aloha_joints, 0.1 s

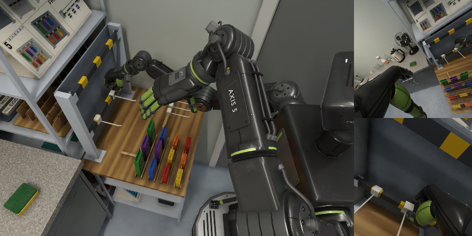R joints 53 24 7 59 22 -69 -3, 687 -430 235, 20 13 -97, 96 -23 17, 7, tips 15 31 124, 16 62 125, 6 45 63, -10 43 56, -22 42 50. L joints 135 4 -84 78 97 -98 74, 423 -66 582, 0 0 -100, -100 0 0, 96, tips 15 12 123, 21 -106 124, 4 -106 125, -13 -107 122, -28 -104 102. Torso joints 460. Base. Camera 418 304 1044, -2 -59 -80, -100 -2 4
[2.360, 0.078, -1.465, 1.359, 1.686, -1.714, 1.297, 1.00, 0.015, 0.012, 0.123, 0.021, -0.106, 0.124, 0.004, -0.106, 0.125, -0.013, -0.107, 0.122, -0.028, -0.104, 0.102, 0.932, 0.413, 0.121, 1.026, 0.383, -1.204, -0.053, 0.08, 0.015, 0.031, 0.124, 0.016, 0.062, 0.125, 0.006, 0.045, 0.063, -0.010, 0.043, 0.056, -0.022, 0.042, 0.050, 0.460, 0.000, 0.000, 0.000]

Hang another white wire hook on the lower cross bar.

[2.361, 0.078, -1.465, 1.359, 1.687, -1.715, 1.297, 1.00, 0.015, 0.012, 0.123, 0.021, -0.106, 0.124, 0.004, -0.106, 0.125, -0.013, -0.107, 0.122, -0.028, -0.104, 0.102, 1.007, 0.403, 0.098, 0.892, 0.370, -1.139, -0.079, 0.00, 0.016, 0.044, 0.120, 0.017, 0.049, 0.121, 0.006, 0.044, 0.063, -0.010, 0.044, 0.055, -0.022, 0.042, 0.050, 0.460, 0.000, 0.000, 0.000]
